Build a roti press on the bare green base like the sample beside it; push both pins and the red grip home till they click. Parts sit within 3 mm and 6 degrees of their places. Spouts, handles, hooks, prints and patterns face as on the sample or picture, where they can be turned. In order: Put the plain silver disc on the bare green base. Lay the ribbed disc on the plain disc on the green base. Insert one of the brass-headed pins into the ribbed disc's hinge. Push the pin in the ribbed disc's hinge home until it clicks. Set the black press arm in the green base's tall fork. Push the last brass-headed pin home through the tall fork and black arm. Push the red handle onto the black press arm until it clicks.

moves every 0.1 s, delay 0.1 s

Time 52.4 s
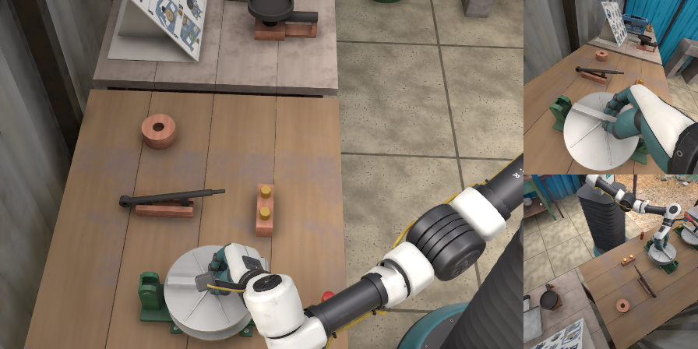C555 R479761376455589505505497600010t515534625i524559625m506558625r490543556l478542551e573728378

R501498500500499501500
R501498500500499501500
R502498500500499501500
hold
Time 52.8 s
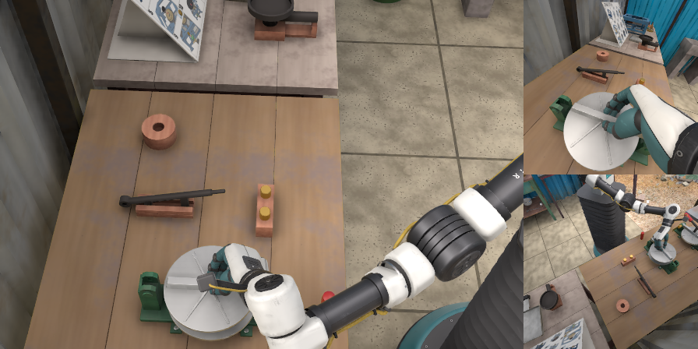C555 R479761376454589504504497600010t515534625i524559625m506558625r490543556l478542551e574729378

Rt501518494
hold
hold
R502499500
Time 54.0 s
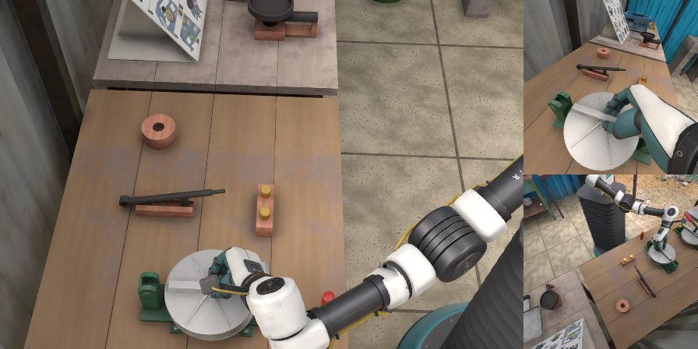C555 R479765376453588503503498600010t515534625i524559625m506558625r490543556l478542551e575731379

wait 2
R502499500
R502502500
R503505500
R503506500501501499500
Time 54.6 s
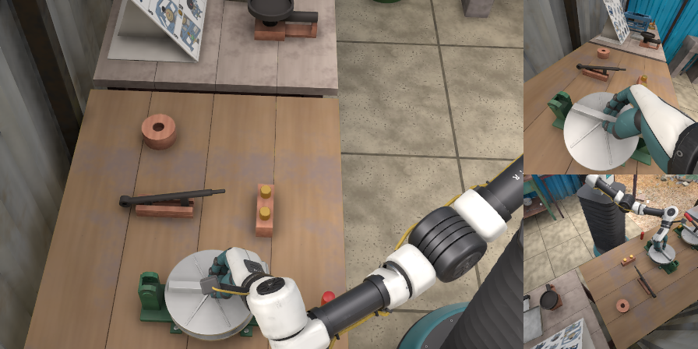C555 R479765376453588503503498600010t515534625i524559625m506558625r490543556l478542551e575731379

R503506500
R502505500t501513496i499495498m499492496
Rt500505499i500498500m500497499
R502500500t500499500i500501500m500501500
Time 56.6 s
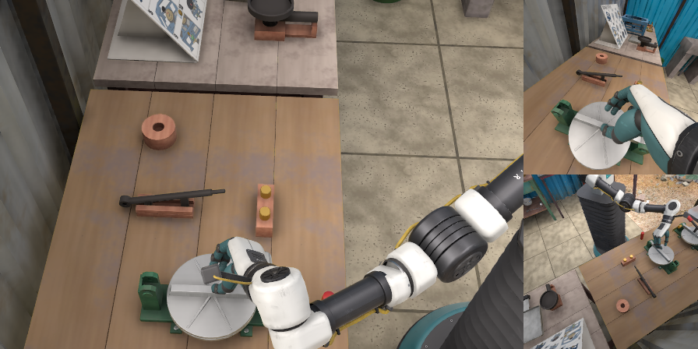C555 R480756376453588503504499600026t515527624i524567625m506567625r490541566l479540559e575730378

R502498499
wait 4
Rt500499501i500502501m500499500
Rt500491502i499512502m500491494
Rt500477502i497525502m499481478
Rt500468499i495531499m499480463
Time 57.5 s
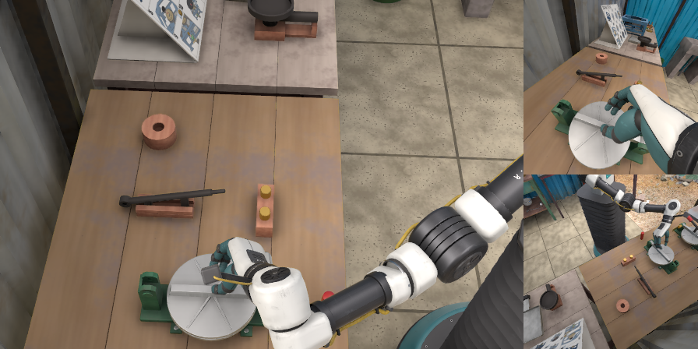C555 R480756376453588503504499600029t515524625i524571626m506565624r490541566l478539560e575730378

Rt500471497i495526496m500488461
Rt500482497i494514496m501495473
Rm501498489
Rm501499495
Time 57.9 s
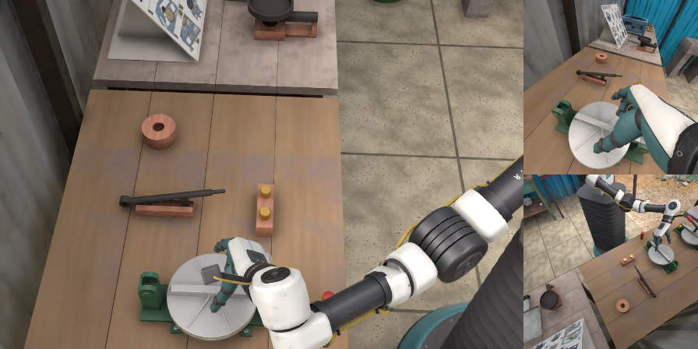C555 R480756376453588503504498600066t515493624i518602625m505545583r490541566l478539560e575730378

hold
hold
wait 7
R503498502502497498500t500504501i500493502
R504498505505493496500t500511501i500482502
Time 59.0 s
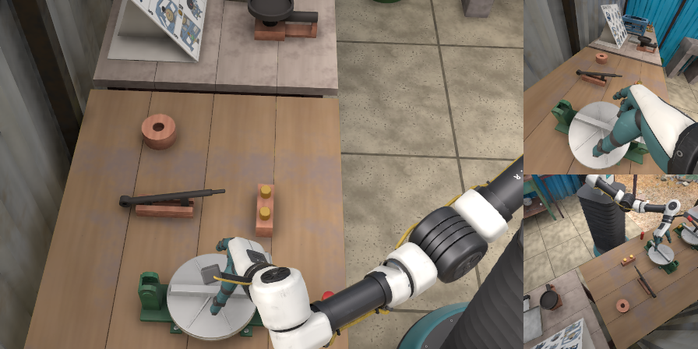C555 R480756376453588503504498600071t515488623i515605624m506544575r490541566l478539560e575730378

R507498510509487492500t500514501
R509497514512482490500t500513500i500488500
R511498517515479488500t500512500i500490500
R511498518516478487500t500513500i500489500
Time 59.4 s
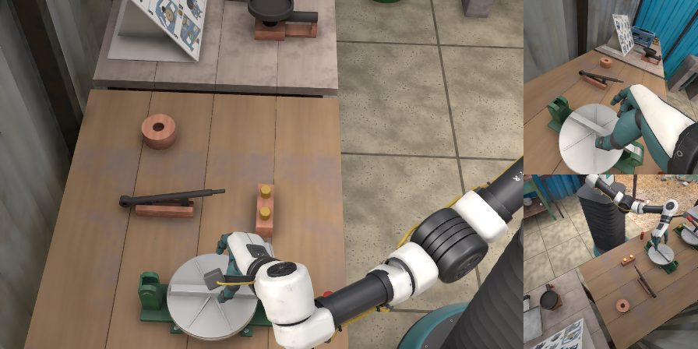C555 R482756379461592506488489599048t515502624i515587626m506544575r490541566l478539560e577734380

R511498518516478487500t500513500i500489500
R511498518516478486500t500511500i500495500
R511498518516478486500t500499500
R511498518516478487500t500503500i500493499m500500499r500500499l501500499
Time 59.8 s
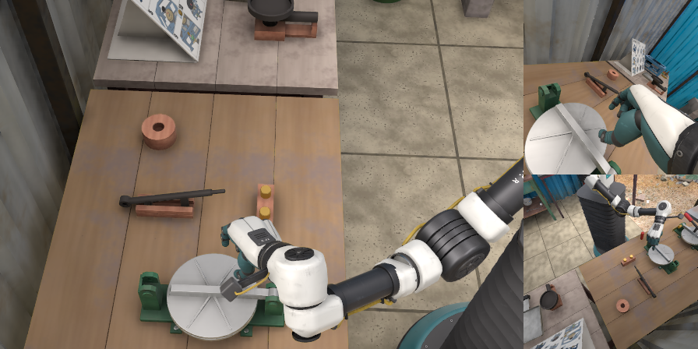C555 R486756385472595514462476589029t515515624i515576626m506543575r490541566l478539560e581743385

R512499518516477487500i500497500r500499500l501500500
R512499518516477487500
R512499517516477486500t500505499i500496499
R512499517517478486500t500502500i500501500m500500501
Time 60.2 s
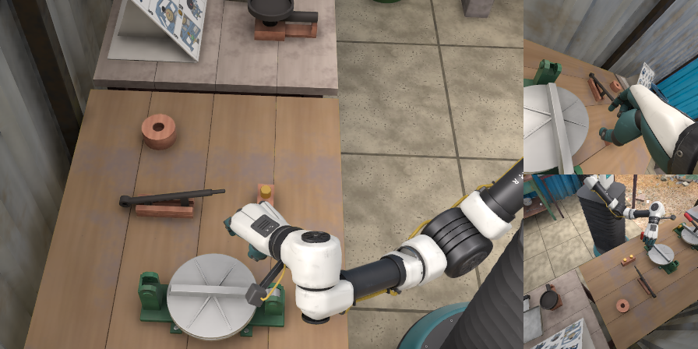C555 R491756394484594529430469564023t515519624i515572626m506543574r490540566l479539559e585749390

R512499517517478487500
R512499518516478487500r500501500
R512499517516477486500
R513500517516477486500
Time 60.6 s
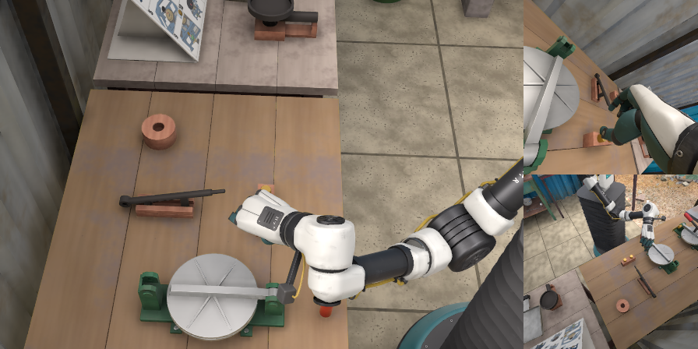C555 R495756401489589545410472534022t515521624i515573626m506543575r490540566l479539559e589755396

R513500517516478486500
R513500518516478487500
R512503519516478487500
R512508519515479488500
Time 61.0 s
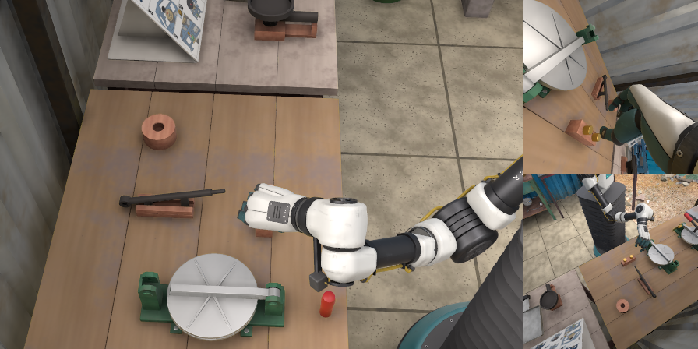C555 R500756409489580560401486501022t515521624i515573626m506543575r490540566l479539559e593759402

R508515515510485491500
R505520511506492495500
R502517507503497498500
R501511503501499499500
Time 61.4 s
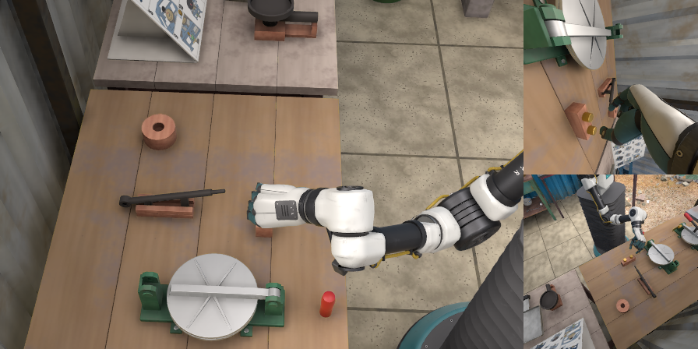C555 R502761415485572568402500479022t515521624i515573626m506543575r490540566l479539559e598763410

R501504501
hold
hold
hold
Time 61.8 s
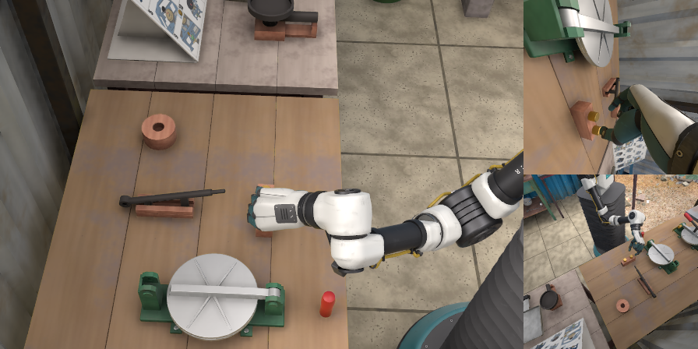C555 R502765416485571569402501478022t515521624i515573626m506543575r490540566l479539559e599764412

hold
hold
hold
R500498500
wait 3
R501502500
R500506501501500501500
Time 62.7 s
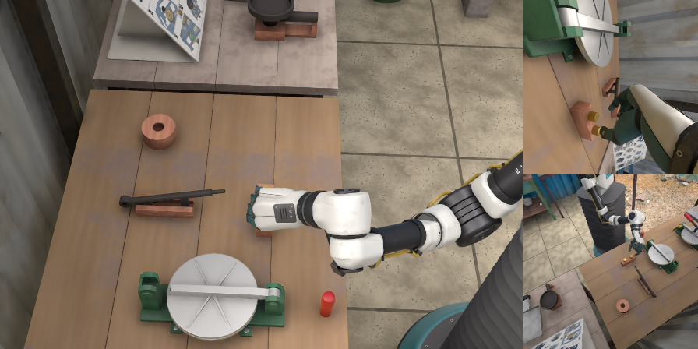C555 R502765417485571568402501478022t515521624i515573626m506543575r490540566l479539559e599763412

R500512503
R500515504t500506500i500495500
R500514504
R500511503i500494500
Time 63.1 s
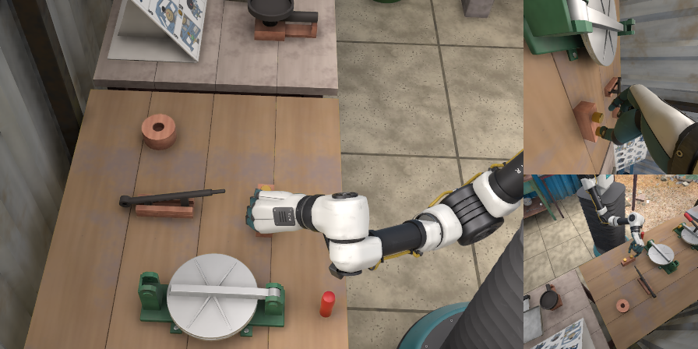C555 R502769417485571569402500478020t515522624i515572626m506543575r490540566l479539559e600764414

R501505501t500504500i500494500
Rt500504500i500494500
Rt500504500i500494500
Rt499504500i500494500
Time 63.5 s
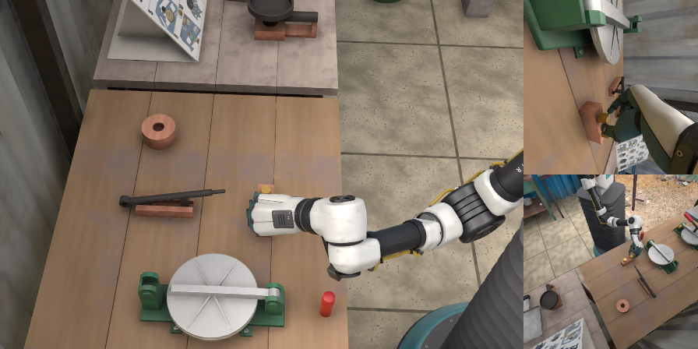C555 R501773418485571569402500478010t515528625i515564626m506543575r490540566l479539559e601765415

Rt500504499i501495499m500500499r500500499
Rt501511497i502488496m500500497r500500497l500500498
Rt502518494i503482493
Rt502519493m500500497r500500497l500500497
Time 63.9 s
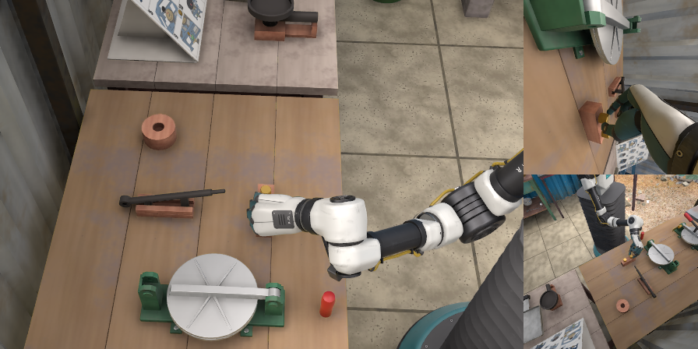C555 R501773418485571569402500478008t515529625i516562626m507544574r490540565l479540559e601765415

Rt502520493i503481493m500500497r500500497
R501498500t502517495i503484494m500500497r500500497l501501498
Rt501511498i502489497m500500497r500500497l501501498
R501494500t500509498i501491497m500500497r500500497l500501498
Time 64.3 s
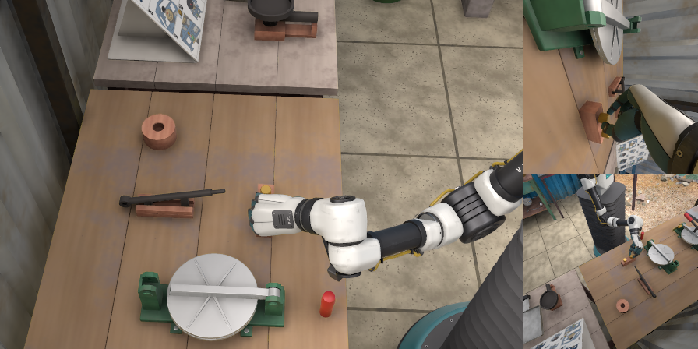C555 R501773418485571569402500478007t515531624i515561626m507544570r490540562l479540556e601765415

R501488499m500500497l500500498
R501478499m500500497r500501497l500500498
R501469499500501501500m500500497l500501498
R502466498496501501500t501511497i502490497m500500497l500501498
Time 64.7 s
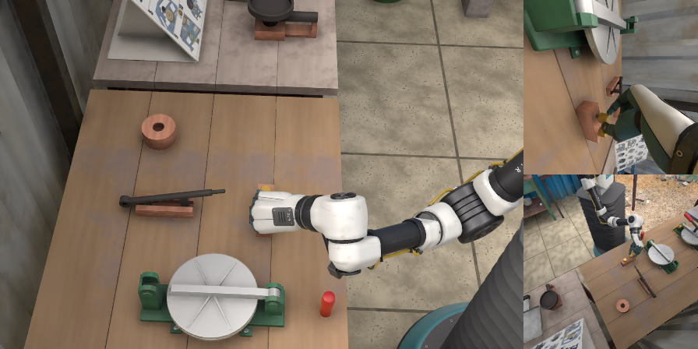C555 R501769418485571569402500478008t515530625i515562626m507544566r490540559l479541553e600764414

R503471496489501501500t501513496i502488496m500501498r500501499
R504481494481500500500t501514496i502486496
R504490493477500500500t501516495i502484495r499501499
R504497493475500500500t501518495i503482494r499501499
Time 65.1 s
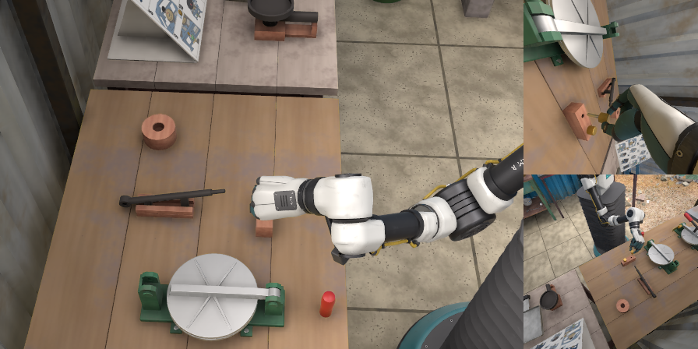C555 R502760417484576563402497479008t515531624i516562626m507544563r490542557l478542551e595762416

R504502494474501501500t502519494i504480493
R503504494473501501500
R503504494474501501500
R503504494474500501500
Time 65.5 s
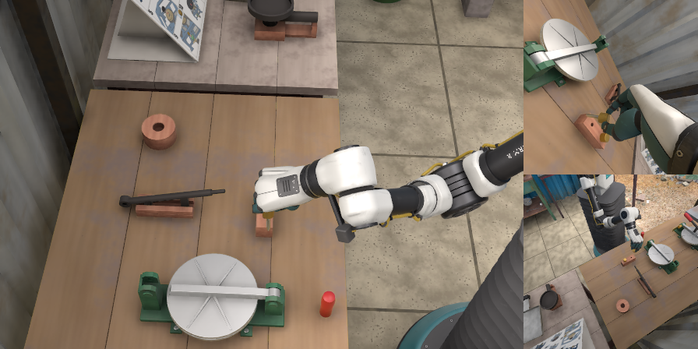C555 R503761413484594531402489482007t515531624i517562626m507545563r490542556l478542551e595761428

R504504494474500501500
R504504494473500500500
R504503493473500500500
R504503492473501500500
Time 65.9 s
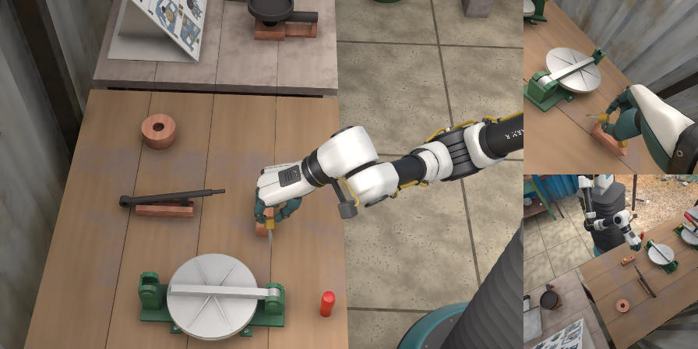C555 R503763410483599502402484487007t515531624i518561626m507545563r490542556l478542551e598757448

R505503492474501501500
R504503492474501501500
R504505493474500501500
R503507492473500501500t503516495i500483494
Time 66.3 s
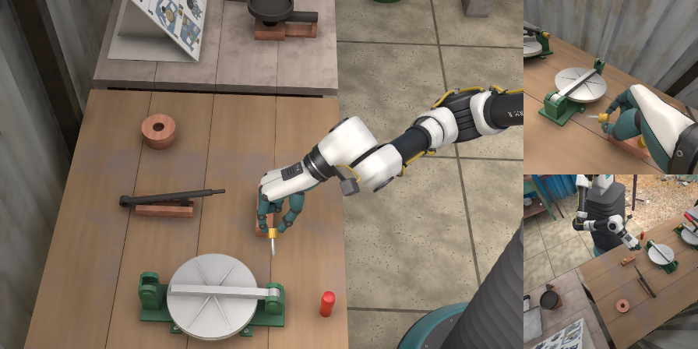C555 R505765406483592464402480495007t515531624i518561626m507545563r490542556l478542551e603750465

R503509491474500501500t504518494i501481493
R502510486478500501500t503516495i501483494m500500499
R501510481484500500500t502511497i501489497r500501499
R500508479491500500500t501509498i501491497
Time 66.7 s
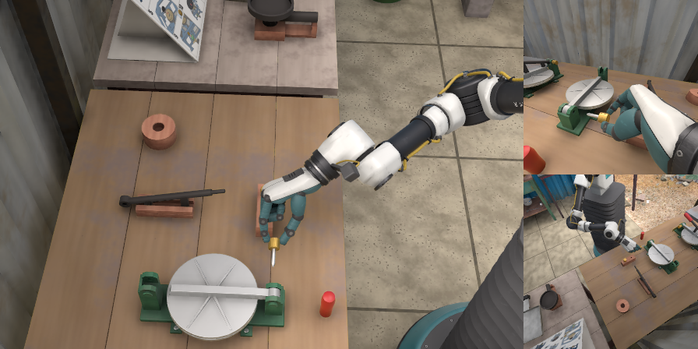C555 R506767402482577439402478501007t517531624i516562626m507545563r490542556l478542551e608747471

R500505483496500500500r500501500
R500502490t500509498
R501500496m500500501
hold
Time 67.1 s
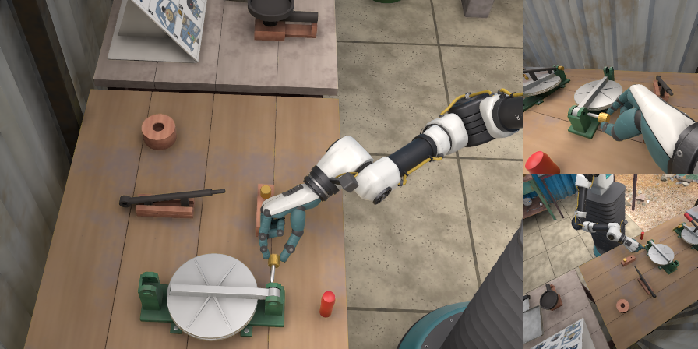C555 R506770395482569430402479504008t517530625i515562626m507545562r490543556l478542551e610754464

R501498499
hold
hold
R500498500499498500500
R500498500498496500500
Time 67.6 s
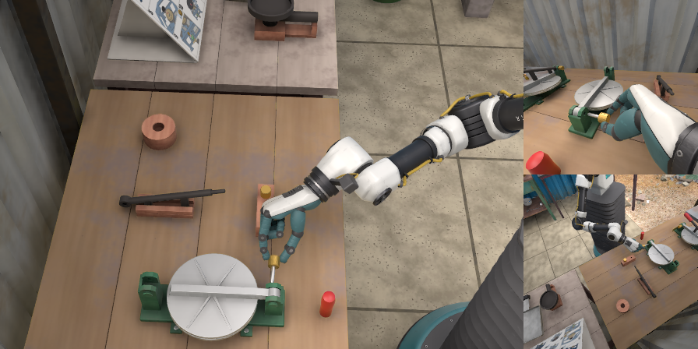C555 R506771395482569430402479504008t517530625i515562626m507545563r490543556l478542551e610754463

R500498498498496500500
R501498495499497500500
R501498492
R501498493
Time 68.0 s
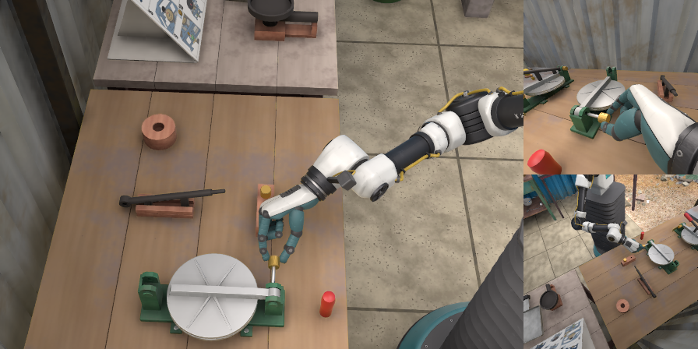C555 R506771394486568428402479500008t517530625i515562626m507545563r490543556l478542551e609753464

R500499494t499509497
R500498495
hold
hold
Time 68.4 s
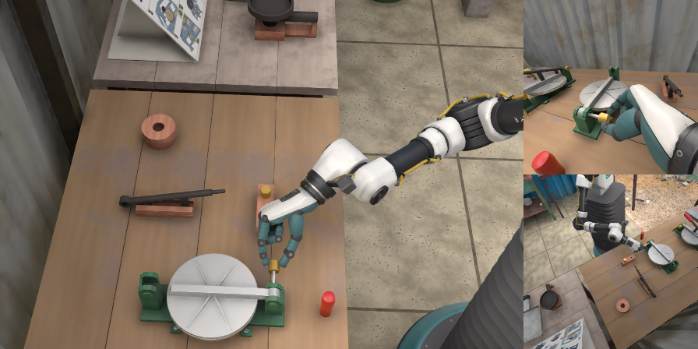C555 R505771392486568428402479500008t516530625i515562626m507545563r490543556l478542551e608755462

hold
Rt501512497i502488496
R501498498t501518495i503482494r500499501
R501498497t502522493i504478492
R501498496500501500500r500500499
